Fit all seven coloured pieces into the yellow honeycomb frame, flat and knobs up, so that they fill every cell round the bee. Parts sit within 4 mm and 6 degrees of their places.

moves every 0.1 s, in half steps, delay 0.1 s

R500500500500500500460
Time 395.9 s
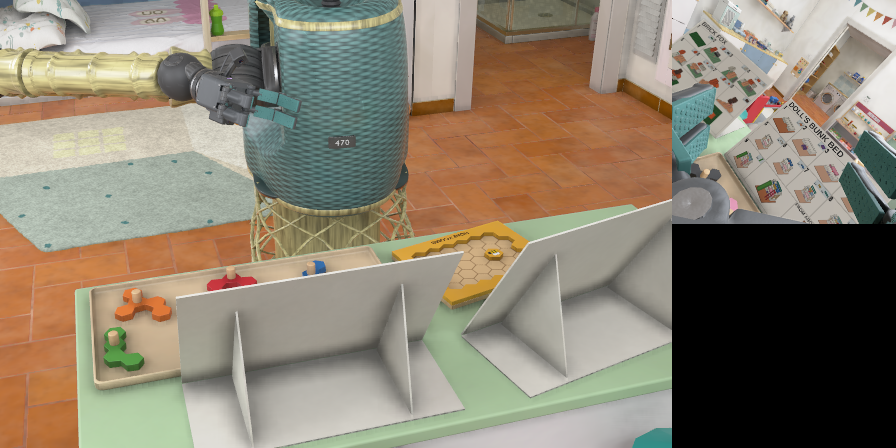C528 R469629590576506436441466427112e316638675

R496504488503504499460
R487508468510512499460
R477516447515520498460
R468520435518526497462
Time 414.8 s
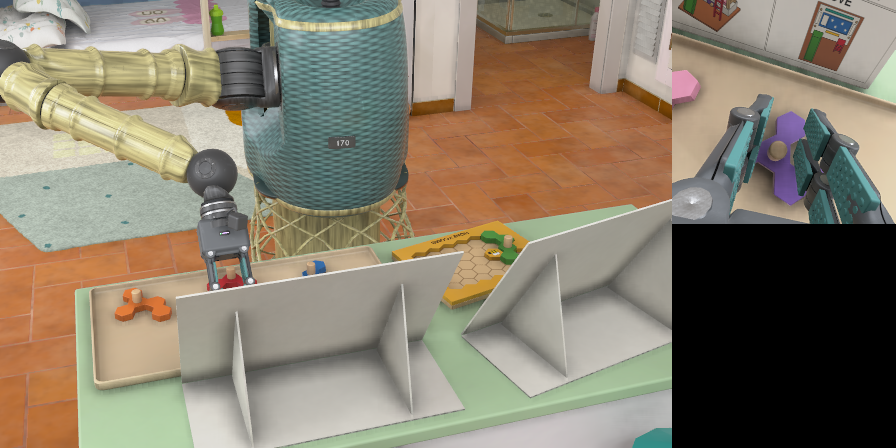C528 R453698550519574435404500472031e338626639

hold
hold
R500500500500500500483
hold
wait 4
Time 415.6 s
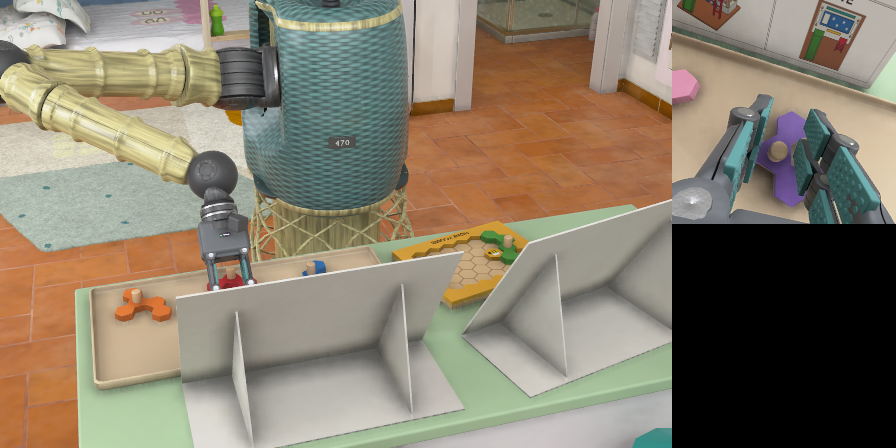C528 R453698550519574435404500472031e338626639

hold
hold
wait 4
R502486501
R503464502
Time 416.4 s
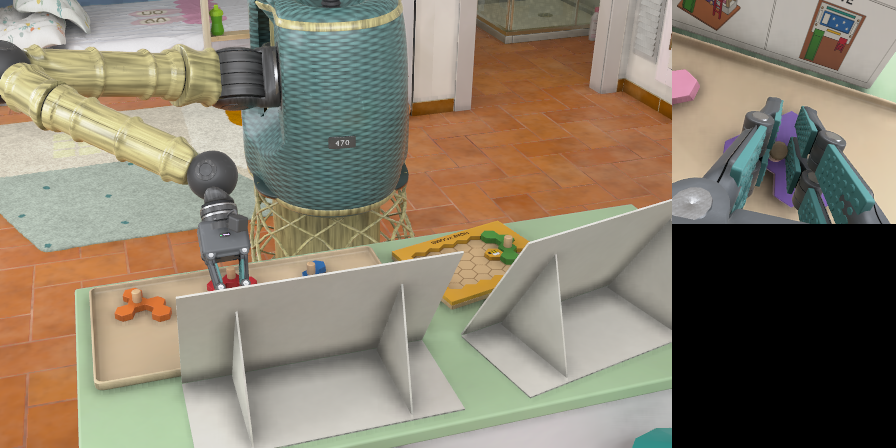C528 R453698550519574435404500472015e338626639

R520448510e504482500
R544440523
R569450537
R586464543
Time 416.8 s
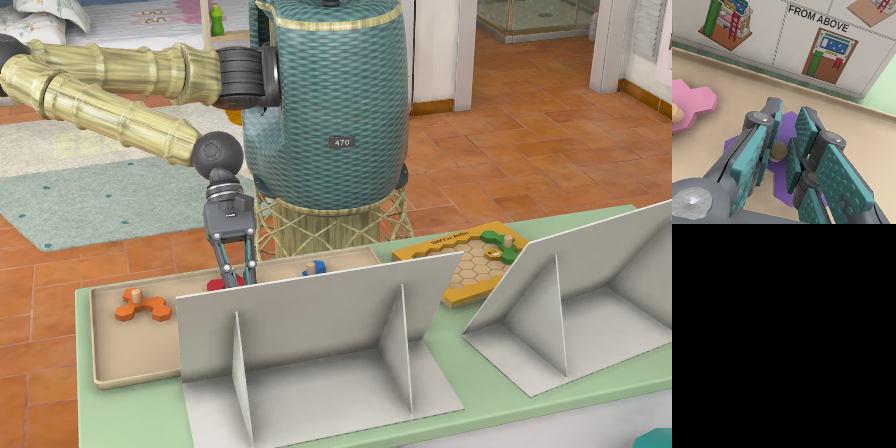C528 R458688552519574435404500472015e340622639

R595482548
R598492551
R597498552
R595500551e580472444
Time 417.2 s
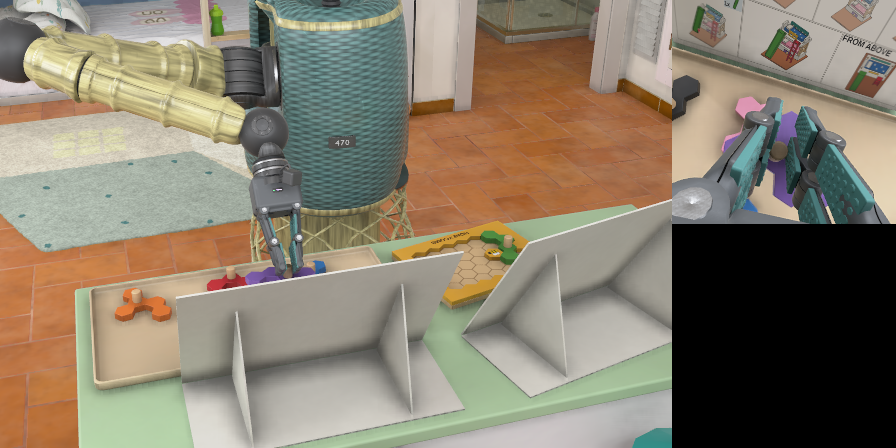C528 R478683563519574435404500472015e354612628

R595500551500498500500e587474446
R597500552e594472449
R598498551
R598498551
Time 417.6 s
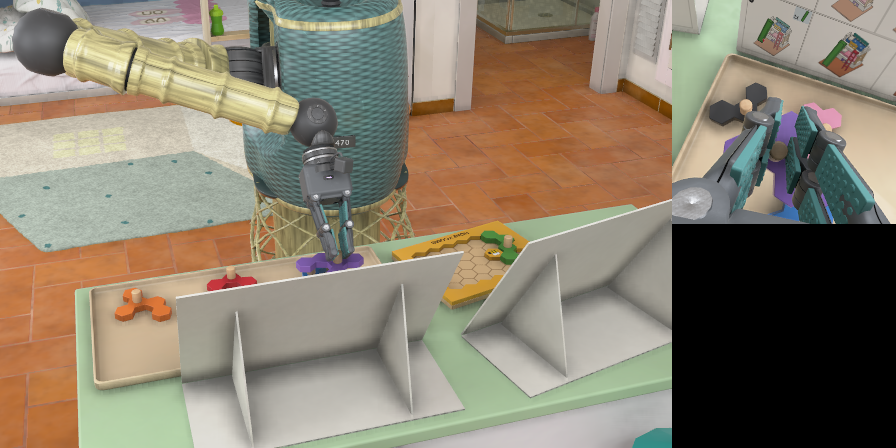C528 R499683574519574435404500471015e373605616

R595500551
R595500551
R596500550
R594500550500498500500
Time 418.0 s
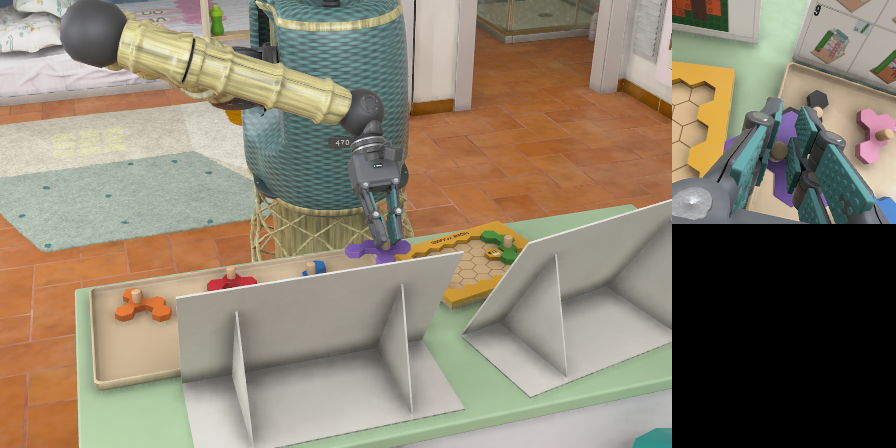C528 R520683586519574435404500471015e398599607

R588504549
R580504542e596498483
R567508536
R554512530
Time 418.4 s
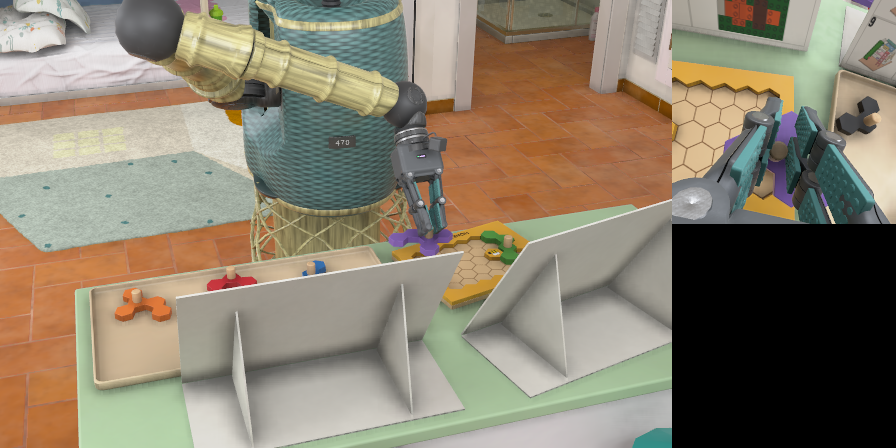C528 R540684596519574435404499471015e422596603

R538516522
R523522512
R510520504
hold
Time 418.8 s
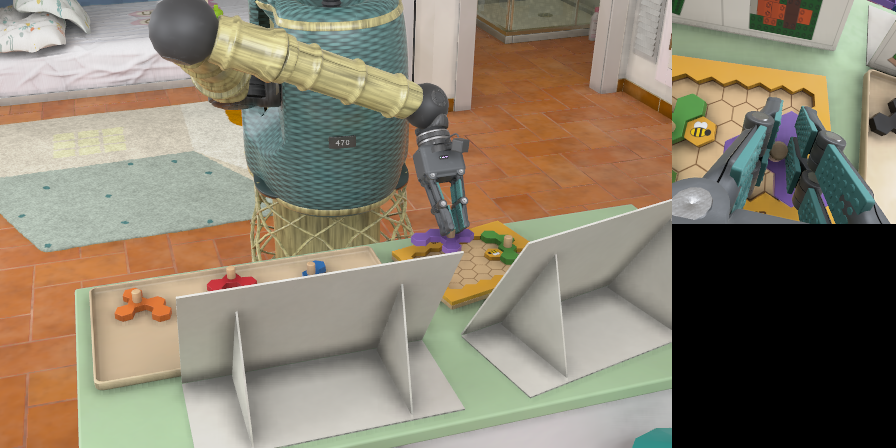C528 R549687601519574436404500471015e434597601

hold
hold
hold
hold
R499500502
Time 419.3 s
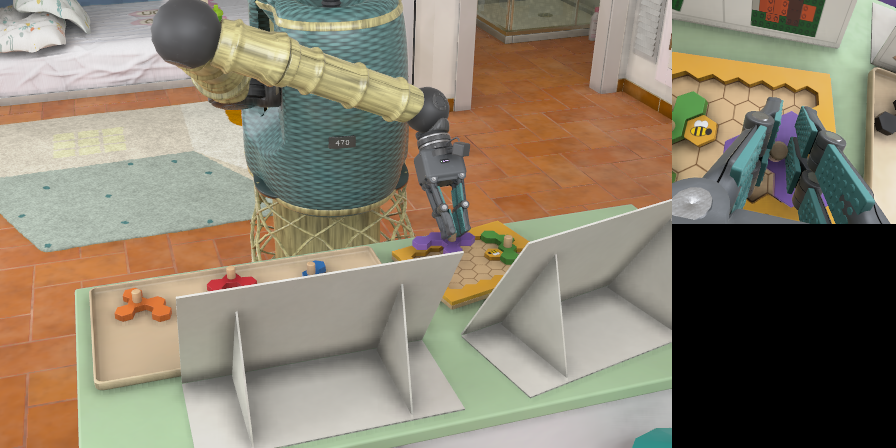C528 R549689601520574436404500470015e434598601

hold
R500500500
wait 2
R500510500
R501520503
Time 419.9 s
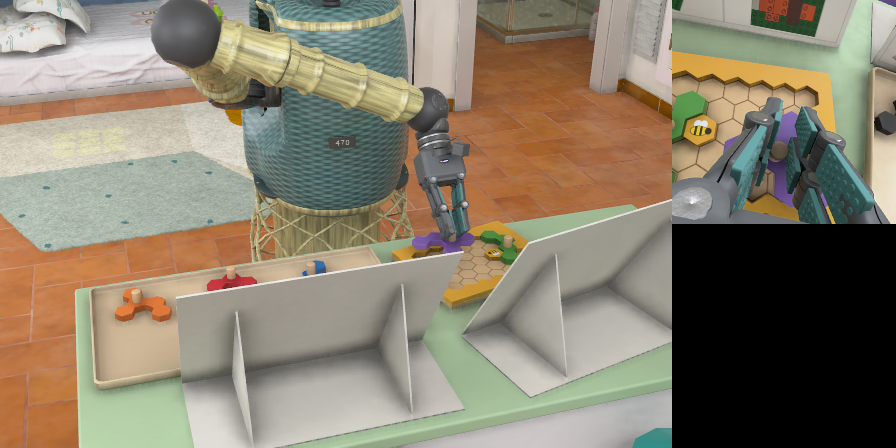C528 R549689601520574436404500470015e434598601

R501522503
R502520501
R500518500
R500516500
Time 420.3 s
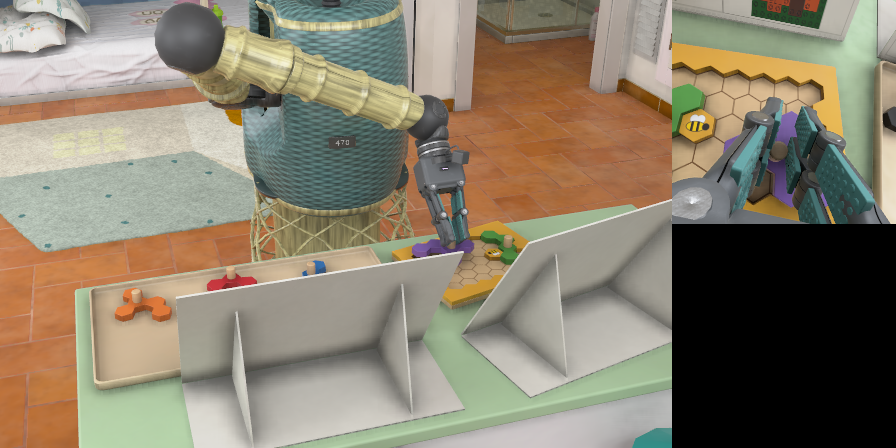C528 R549693601520574436404500470015e436600599

R500514500
R500512500
hold
hold
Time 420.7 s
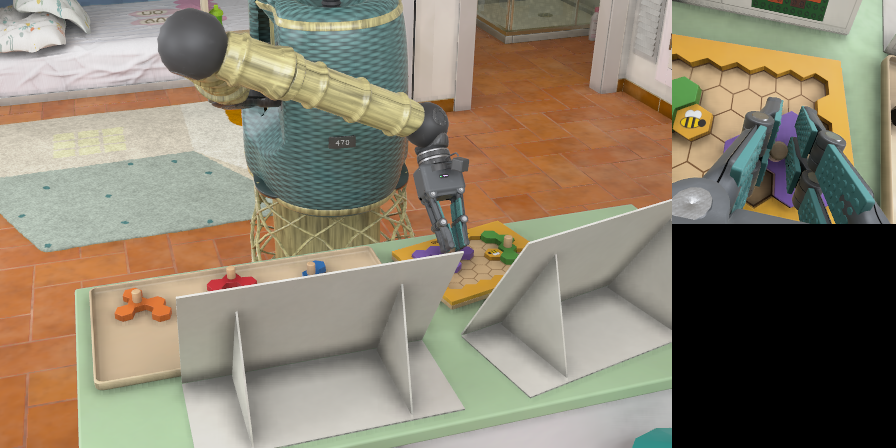C528 R549697601520574436404500470015e437602598

R500500500500500500516
hold
hold
hold
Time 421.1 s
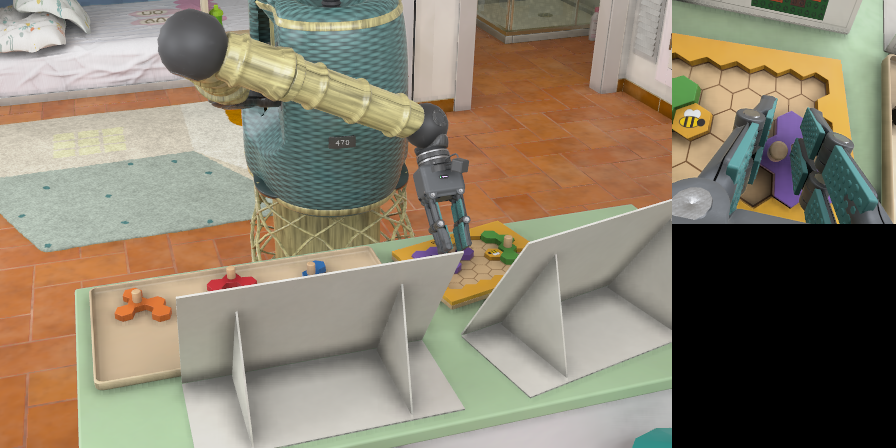C528 R549697601520574436404500470033e437602598

hold
hold
R500496500
R497478501
R491460499500502500500
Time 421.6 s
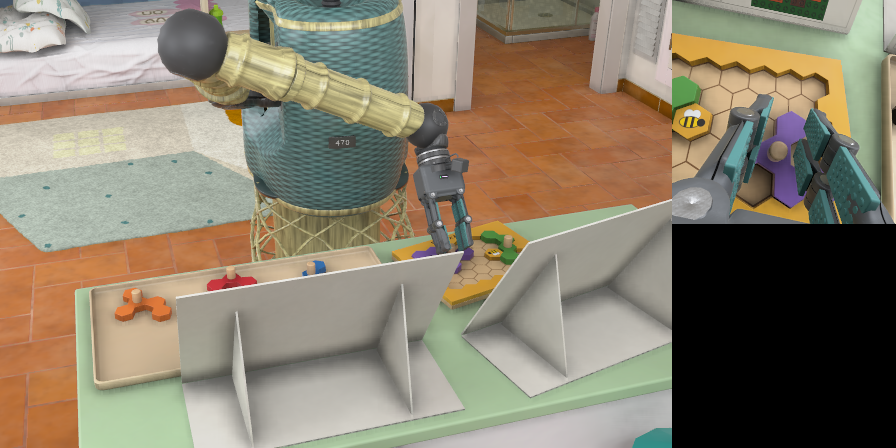C528 R549697601520574436404500470032e437602598

R468458494500514500500
R445466489500528500500
R432476488500536500500
R427484489500538500500
